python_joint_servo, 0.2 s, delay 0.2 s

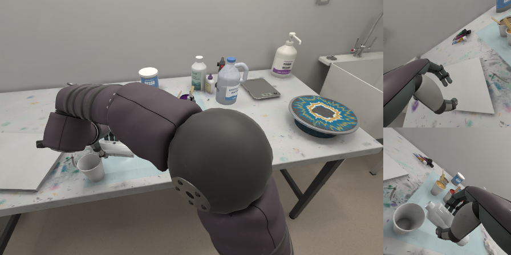R joints -72 34 -44 95 137 -46 -108, 566 63 148, 16 -8 -98, 94 -28 18, 43, tips 16 11 140, 21 69 140, 4 68 141, -13 67 136, -27 65 121. L joints 2 17 -3 81 -19 44 0, 660 390 206, 0 -1 -100, -100 -4 0, 39, tips 15 -15 139, 24 -69 140, 6 -69 140, -9 -32 71, -22 -32 62. Torso joints 373. Camera 50 -30 625, 69 -28 -66, -38 -93 0
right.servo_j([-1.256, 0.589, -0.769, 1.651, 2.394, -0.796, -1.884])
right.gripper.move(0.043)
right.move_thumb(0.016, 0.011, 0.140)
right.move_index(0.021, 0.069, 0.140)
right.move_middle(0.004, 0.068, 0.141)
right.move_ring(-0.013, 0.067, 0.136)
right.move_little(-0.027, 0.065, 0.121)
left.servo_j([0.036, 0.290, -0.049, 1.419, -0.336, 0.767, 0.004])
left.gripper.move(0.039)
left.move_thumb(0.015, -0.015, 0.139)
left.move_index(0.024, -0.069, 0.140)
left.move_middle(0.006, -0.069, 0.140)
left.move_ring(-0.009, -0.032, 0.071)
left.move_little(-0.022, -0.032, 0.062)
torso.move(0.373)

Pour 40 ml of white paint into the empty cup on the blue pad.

right.servo_j([-1.271, 0.695, -0.762, 1.554, 2.432, -0.926, -1.981])
right.gripper.move(0.028)
right.move_thumb(0.017, 0.040, 0.134)
right.move_index(0.020, 0.054, 0.136)
right.move_middle(0.005, 0.061, 0.137)
right.move_ring(-0.012, 0.063, 0.135)
left.servo_j([0.034, 0.288, -0.049, 1.422, -0.337, 0.767, 0.005])
left.move_thumb(0.015, -0.014, 0.139)
left.move_little(-0.022, -0.032, 0.063)
